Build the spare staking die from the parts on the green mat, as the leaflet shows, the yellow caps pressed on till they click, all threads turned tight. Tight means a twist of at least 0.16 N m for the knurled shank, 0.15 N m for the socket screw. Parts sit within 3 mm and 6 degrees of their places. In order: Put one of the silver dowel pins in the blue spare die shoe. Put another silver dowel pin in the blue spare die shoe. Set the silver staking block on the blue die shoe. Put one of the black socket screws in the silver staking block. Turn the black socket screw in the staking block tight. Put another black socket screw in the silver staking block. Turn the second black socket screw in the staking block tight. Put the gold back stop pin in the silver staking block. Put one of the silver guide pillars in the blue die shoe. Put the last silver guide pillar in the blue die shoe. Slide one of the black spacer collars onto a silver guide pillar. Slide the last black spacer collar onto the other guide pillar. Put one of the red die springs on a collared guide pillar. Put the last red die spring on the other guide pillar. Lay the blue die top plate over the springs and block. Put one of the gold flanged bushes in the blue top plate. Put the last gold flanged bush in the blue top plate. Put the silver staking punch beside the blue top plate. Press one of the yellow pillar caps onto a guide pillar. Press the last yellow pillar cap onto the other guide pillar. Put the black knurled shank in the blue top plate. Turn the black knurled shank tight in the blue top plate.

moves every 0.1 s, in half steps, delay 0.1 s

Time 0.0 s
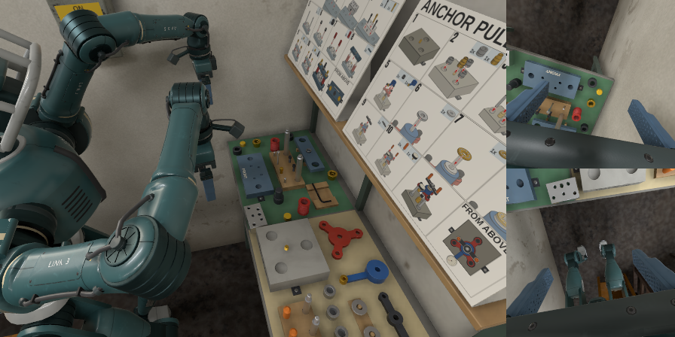C544 R467624366501600500528500404110e463582293 L455623464500600499471501596110e410554406

hold
R498500495 L492504498498498504500
R493500487 L479508493496494507500
R489500478 L461516488494490515500
R487500477 L446522483491486522500
R489498478 L436528480486482527500e507506499
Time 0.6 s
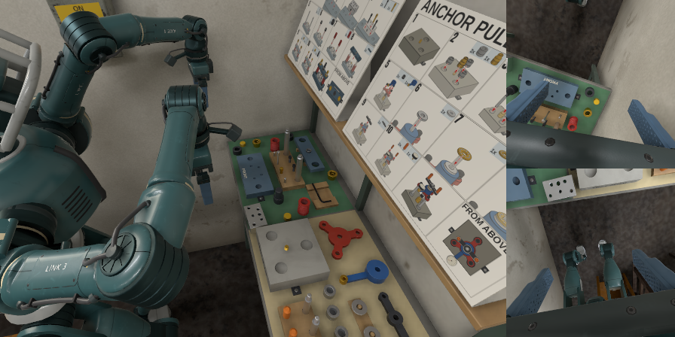C544 R465624363501600500528500404110e463582290 L449625462492600496466502594110e410555405

R489500478 L431528477485480528500e505504503
R489500478 L430524474485480528500e506506501
R489500478 L433518473487480529500e508508497
R492500485 L434514472488480527500e508508498
R497500494 L434512472488480527500e508508497
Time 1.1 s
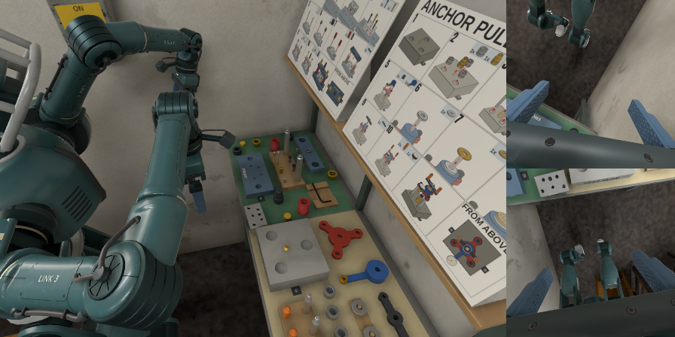C544 R463624358501600500528500404110e462583284 L431631455470593479449503586110e412556405

L434510470487480529500e507508499
L439506470489480530500e509510500
L440500468489480530500e503502504
L441496466489482530500e500500504
L443494467489482530500e503502504
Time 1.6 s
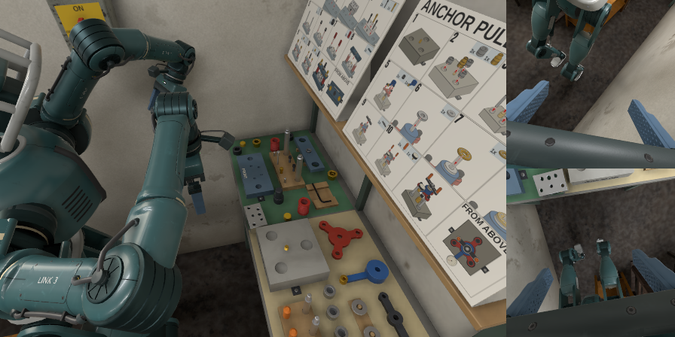C544 R463624357501600500528500404110e461583284 L414633447453579462434496575110e414558404

L445494467489482530500e507508499
L450490467490480531500e504502502
L452486466490480531500e502500505
L454482467491482529500e503502504
L454482467490484528500e504506500
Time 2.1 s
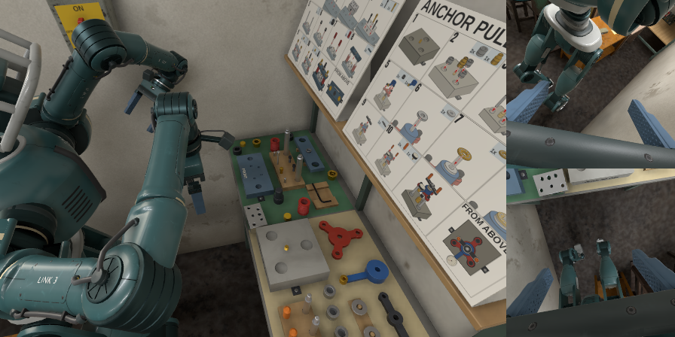C544 R462624357501600500528500404110e461583284 L402630438442562447425485564110e414558405

L463484471490488524500e505506503
L475488480491490518500
L485494490493494510500
L493498496
hold
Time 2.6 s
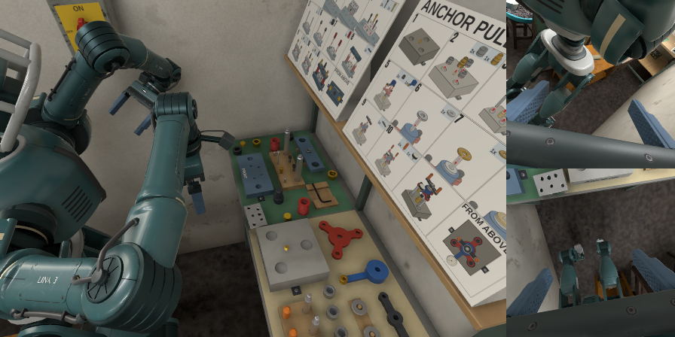C544 R462624357501600500528500404110e461583284 L394627432438546436422476558110e415559406

hold
hold
Le492490507
Le481478519
Le474472527
hold
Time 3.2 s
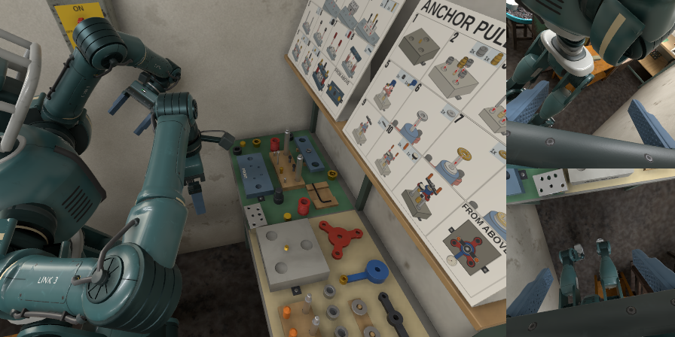C544 R463624357501600500528500404110e461583284 L393627432438545436422476558110e414557408

hold
hold
hold
B503497499
B507493498
B512488496
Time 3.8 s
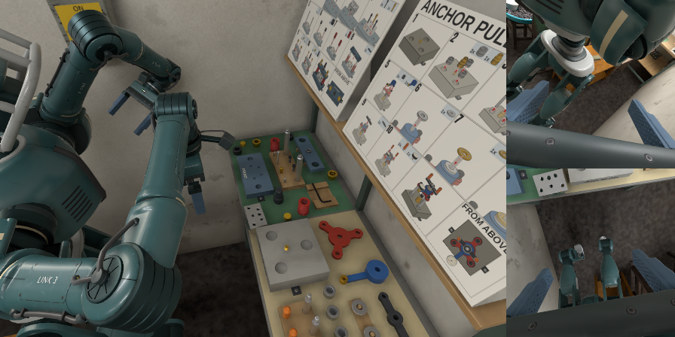C544 R462624357501600500528500404110e462583283 L393627432438545436422476558110e412555410

B516483495
B520478494
B524475492
B528471491
B531468490
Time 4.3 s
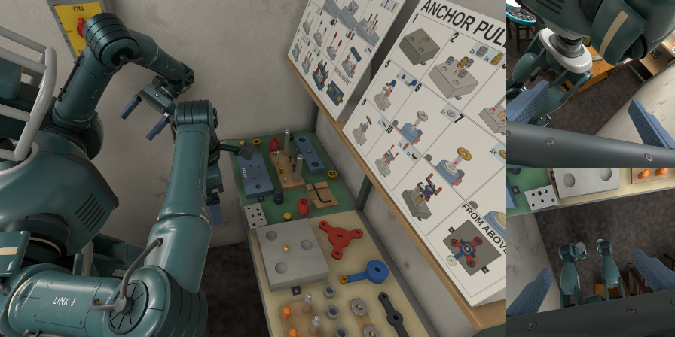C544 R474624348501600500526500404110e472583275 L407627424437545437424476560110e425555402

B533466490
B534464489
B536462489
B537461488
B537462488
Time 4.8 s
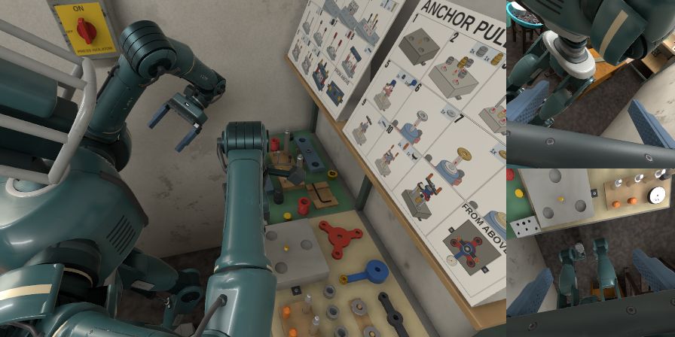C544 R496624331501600500523500403110e491583258 L432627410434545440426476563110e449555387

B536462488
B535463489
B533465490
B531467490
B528470491
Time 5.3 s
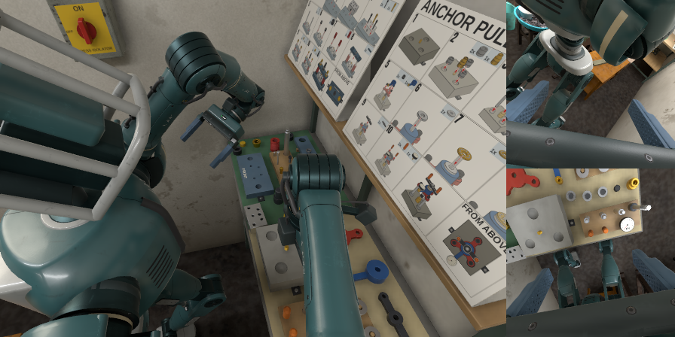C544 R519624312501600500518500402110e511583239 L458627393432545443429476566110e474555369

B525474492
B522478493
B518482494
B513486496
B508491497
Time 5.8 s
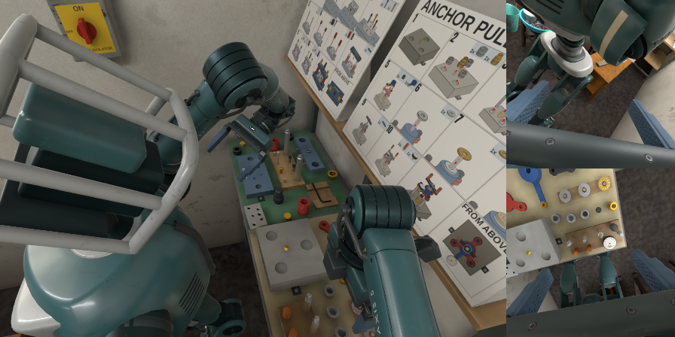C544 R534624298500600500516500401110e523583225 L475627381430545445431476568110e490555357

B504496499
hold
hold
hold
hold
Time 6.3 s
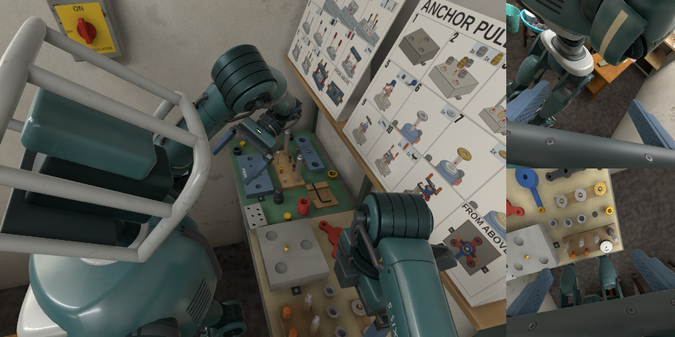C544 R536624296501600500515500401110e525583223 L478627379430545445431476568110e493555355

hold
hold
E505500
E526502
E557504
E591506
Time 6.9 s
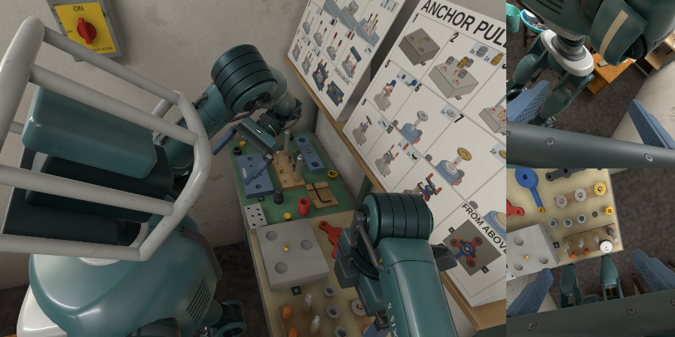C544 R536624296501600500515500401110e525583223 L478627379430545445431476568110e493555355

E614507
E621507
E609506
E580505
hold
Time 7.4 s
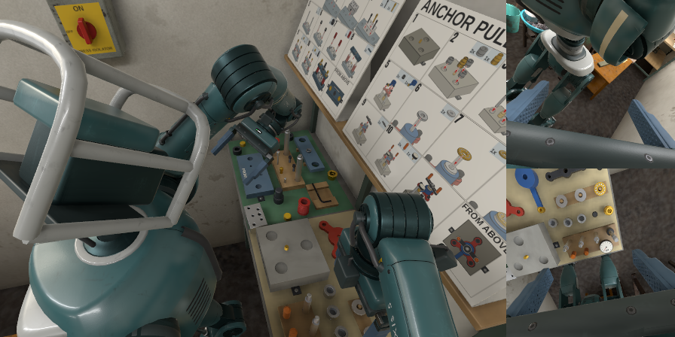C544 R536624296501600500515500401110e525583223 L478627379430545445431476568110e493555355

hold
hold
hold
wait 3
L498500501
L493504508503500501500
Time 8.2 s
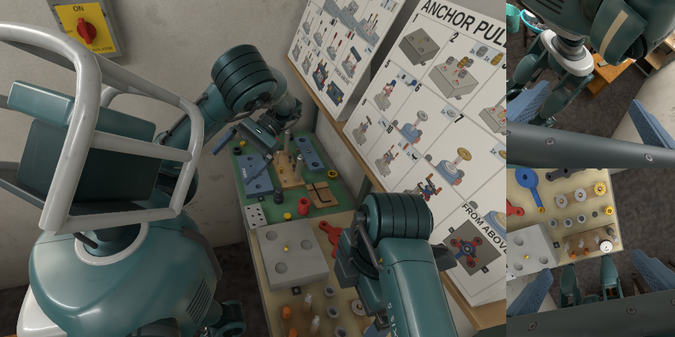C544 R536624296501600500515500401110e525583223 L478627379430545445431476568110e493555355

L484512520505498502500e512510505
L470518537509496504500e521520509
L455522551513496507500e530528513
L438520563516498509500e535534515
L422516567521498514500e538540516
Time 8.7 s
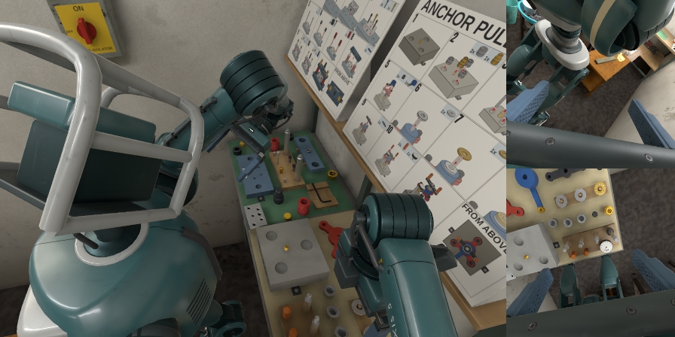C544 R536624296501600500515500401110e525583223 L472630386430547446430470565110e497559357

L408506570523500517500e541548517
L396492569522502520500e542554519
L391474563521506523500e541560517
L392460553521508527500e537562514
L398446543520508528500e534562513
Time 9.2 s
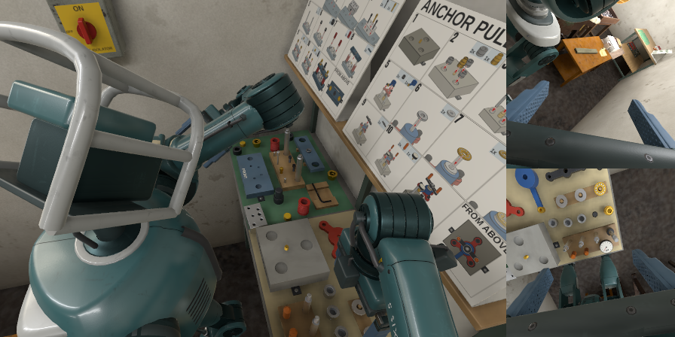C544 R536624296501600500515500401110e525583223 L447630403423544454436448557110e507572363

L410436530515510528500e529562512
L423432521512510527500e524556507
L439436512509508525500e520550508
L455446506507506521500e514542506
L470458503504506516500e511534503
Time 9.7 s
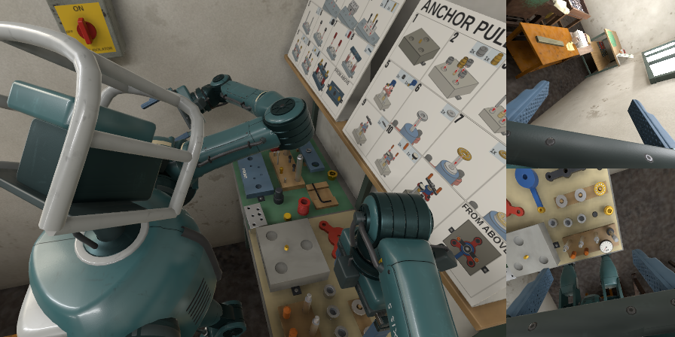C544 R536624296501600500515500401110e525583223 L424614410411530465455428552110e514586367

L484474500503504510500
L493490499
hold
hold
hold
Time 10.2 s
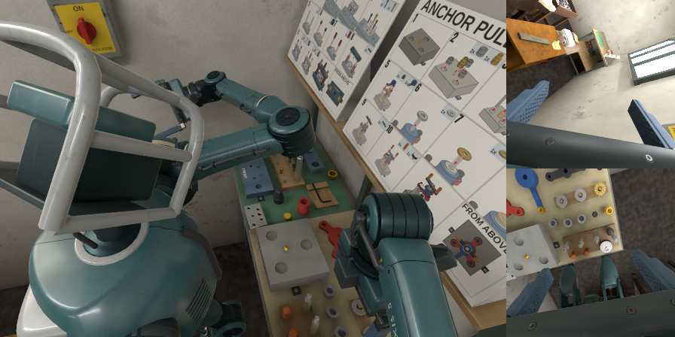C544 R536624296501600500515500401110e525583223 L420609410409524468462423552110e516591367

hold
L500498500498498501500
L495496498498496501500
L489494497496492500500e502510521
L485492492495490498500e501516531
L482488492493486499500e501518540
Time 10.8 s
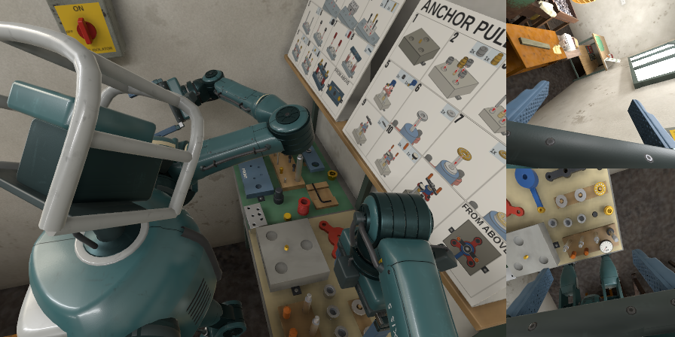C544 R536624296501600500515500401110e525583223 L419608409410523463460425552110e516591370

L478484489493484499500e499520548
L476482485493480499500e496524556
L474478482493478499500e491528564
L474472480491476500500e486532571
L472466477491474500500e481538578
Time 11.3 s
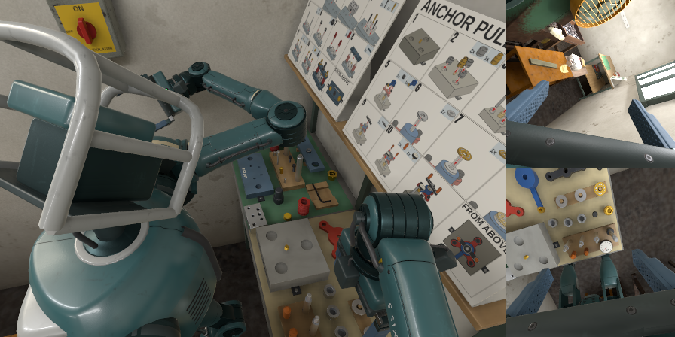C544 R536624296501600500515500401110e525583223 L413603406417522449451428549110e515597383

L472462474493472499500e473542585
L474456468495470498500e467542586
L481452465497470499500e456544587
L485446460498470501500e448540585
L492442459501470502500e441538584
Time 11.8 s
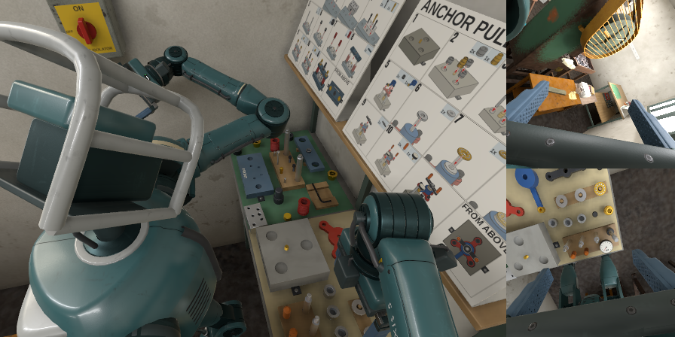C544 R536624296501600500515500401110e525583223 L407591397436520426437431536110e507607405

L498440458501470502500e429538583
L507438458504470503500e419538582
L517438455505470504500e411530575
L524436456506474506500e404522567
L535438459508476507500e402516559
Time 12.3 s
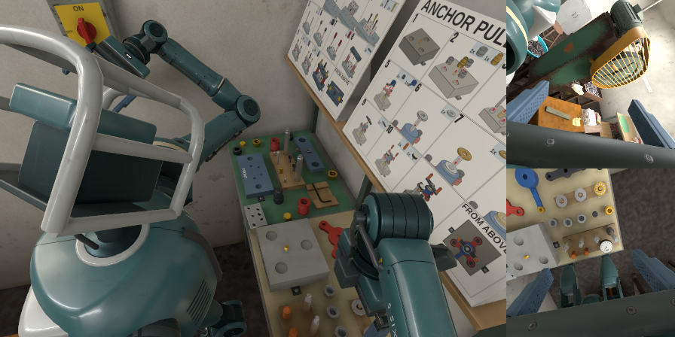C544 R536624296501600500515500401110e525583223 L409575386458522412431429515110e487617426

L552444461512478510500e402512550
L571448467515480515500e398508543
L582456475518482520500e396496535
L586466483517486523500e399488527
L586476491514488522500e406480519
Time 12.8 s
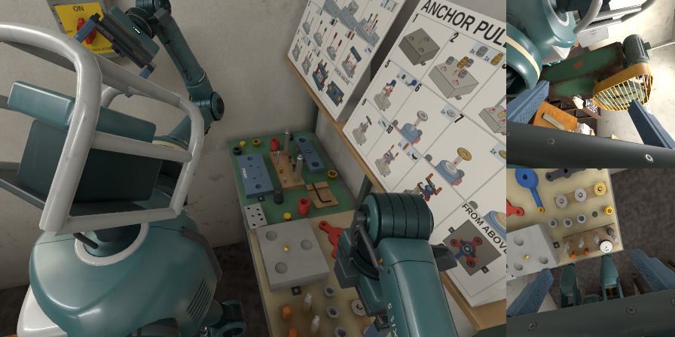C544 R536624296501600500515500401110e525583223 L426562377470530409440420493110e460619439

L583486499511490521500e409476512
L580492505510492522500e416470509
L573498509507492521500e425468499
L566504513504492520500e435464496
L558508515502494517500
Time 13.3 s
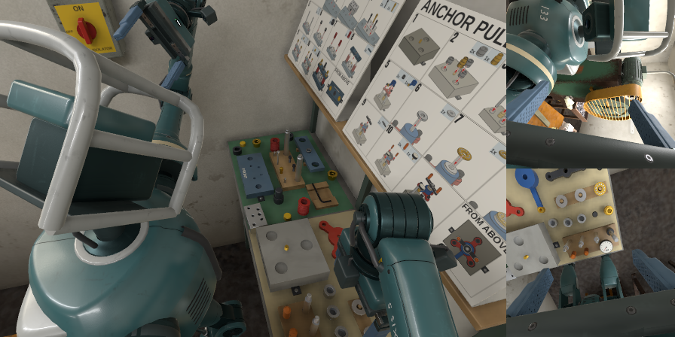C544 R536624296501600500515500401110e525583223 L446559379470532410459411482110e437612441

L550510517501494515500e451462492
L541510517500494513500e459466490
L534510516501494511500e465466489
L525510514501496511500e472470490
L520508512500496509500e477478492
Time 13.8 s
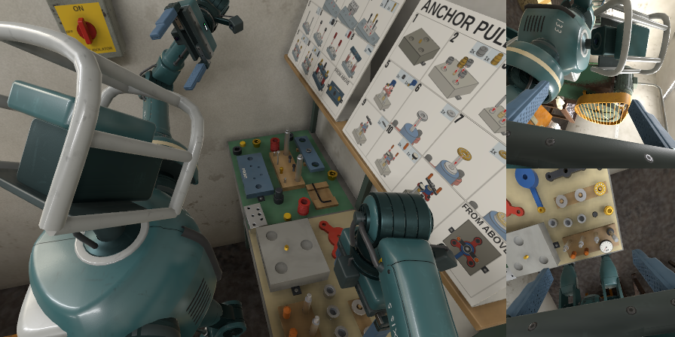C544 R536624296501600500515500401110e525583223 L458561383470528409472406480110e425602439

L514506509e483484493
L507506505499498503500e488490495
L504504503
hold
hold
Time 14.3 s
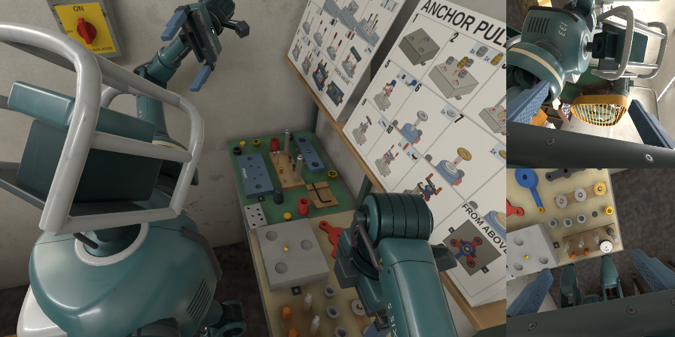C544 R536624296501600500515500401110e525583223 L460563385471526408476405481110e421599437

L502500499
L505506497504496500500
L514514497507492501500
L522526495512486501500
L533538494516480500500
L540550494521474500500e486500496
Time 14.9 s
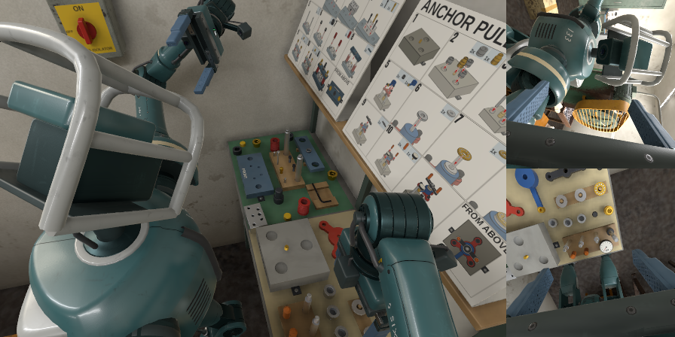C544 R536624296501600500515500401110e525583223 L463566384476531408477406475110e420598437

L548562501525468500500e484502495
L553572510531464499500e478502493
L556580520535462497500e476504493
L558588532537460496500e474512494
L557594547540458494500e470512491
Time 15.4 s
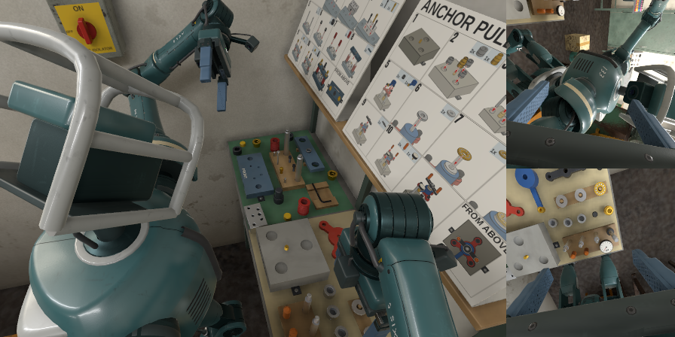C544 R536624296501600500515500401110e525583223 L476583386502553415489416447110e415599435

L553596560543458491500e469514489
L547594570544460490500e467518488
L542590579544462490500e469522489
L535586588546464489500e469528489
L528578591545466487500e473526487
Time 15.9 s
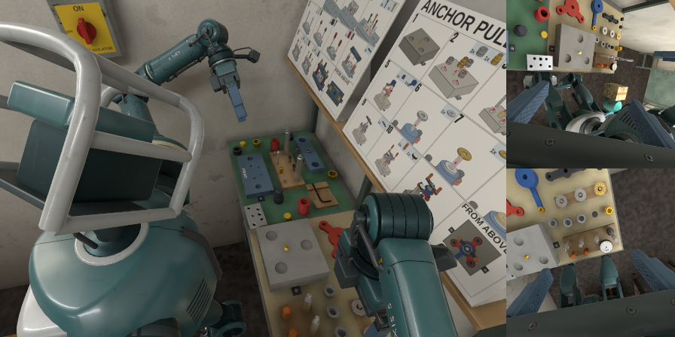C544 R536624296501600500515500401110e525583223 L489608403533578447508441419110e407603433

L522570588544470488500e471532488
L517562584544476488500e476534490
L514550577541480487500e479532491
Re499500498 L510542570539482488500e481532490
L510534561535486488500e485532490
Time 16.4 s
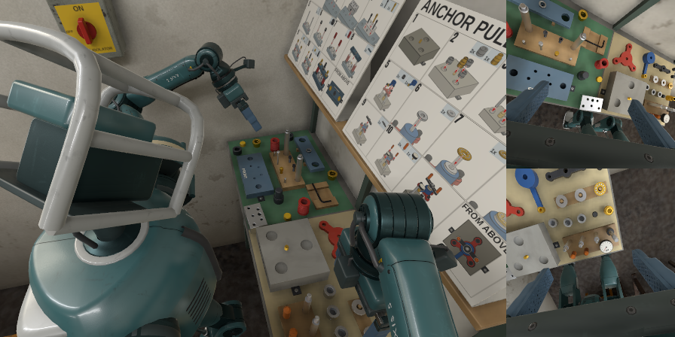C544 R536624296501600500515500401110e525583223 L495625425551585489525473407110e400612430

L509526550531490490500e491528491
L507520539525492491500e492530493
L507514530520494491500e489522492
L505512522515496494500e493518495
L503504514512498496500e501512497
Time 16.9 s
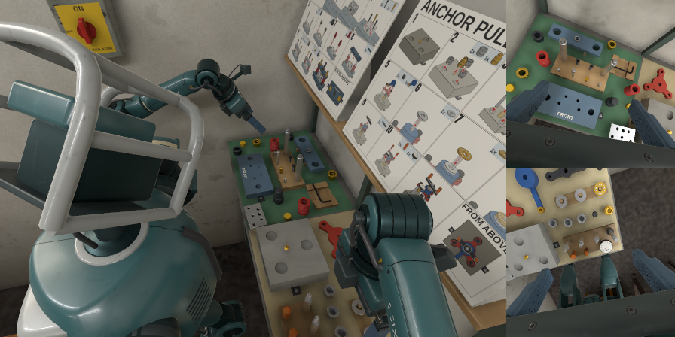C544 R536624296501600500515500401110e525583223 L497632437558580514532494406110e397619427

L502502508
hold
hold
L497502499500500500460
L490510503502508499460
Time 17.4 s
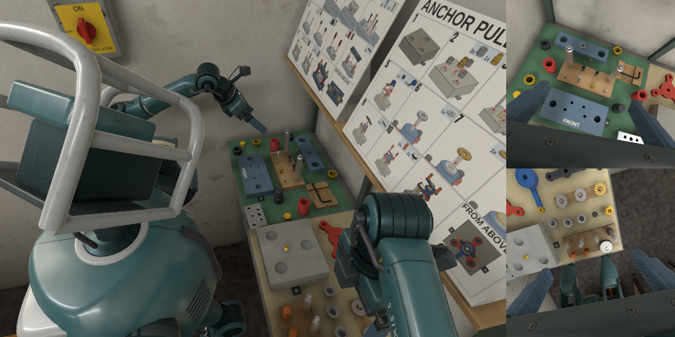C544 R536624296501600500515500401110e525583223 L498633440559578521533500406110e397621427

L481520508502520499460
L470532512499534498500
L460544515498546496500e461532462
L461554516498554496500e475534470
L469562519499558498460e490528485
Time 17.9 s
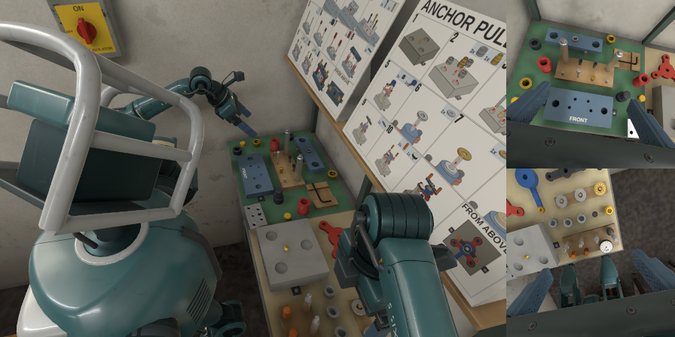C544 R536624296501600500515500401110e525583223 L492640442563577506511499401101e390625421

L488568520500558500460e514514509
L506570520499560503460e537506530
L526572518500560504460
L538576520501558506460
L546576523505556509464
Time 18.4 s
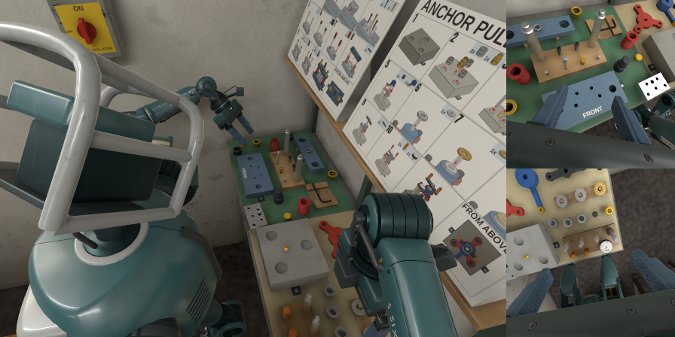C544 R536624296501600500515500401110e525583223 L489655446559577475463498407061e396628425

L549574528507556510500
L554568537512552510500
L558560544517546511500
L559550548522538511500
L559540546523530508500
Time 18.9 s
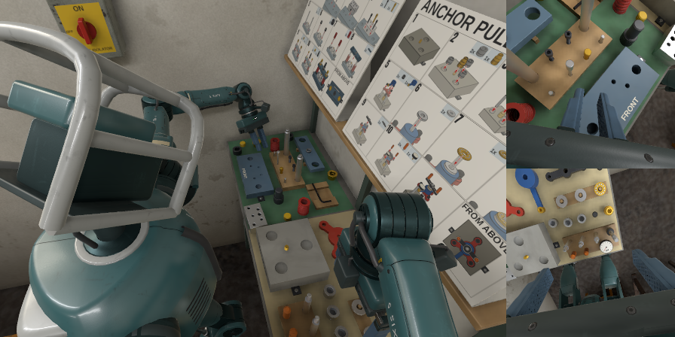C544 R536624296501600500515500401110e525583223 L504676455531584455420497440020e426617440

L545530537518522504500
L529520525513514502500
L514510513507506501500
L506504503504502500500
hold
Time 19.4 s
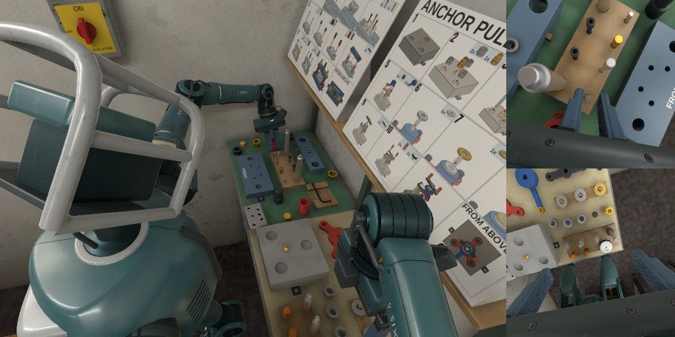C544 R536624296501600500515500401110e525583223 L514683464519590462411500455020e447611441

hold
L500512500
L502524499
L502530499
L500528500
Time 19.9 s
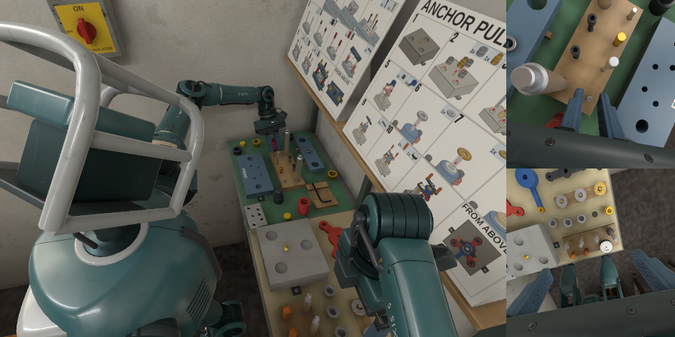C544 R536624296501600500515500401110e525583223 L514685464519591463411500455020e448611441

L498518501
L500506500
hold
L500500500500500500480
L500500500
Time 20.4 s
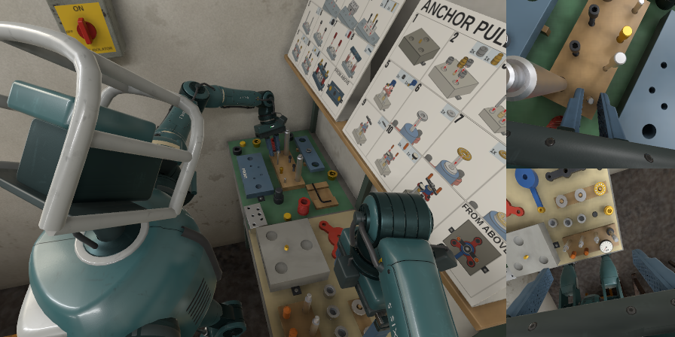C544 R536624296501600500515500401110e525583223 L514690464519591463411500455020e449612441

hold
hold
hold
hold
L500498500
L500488500
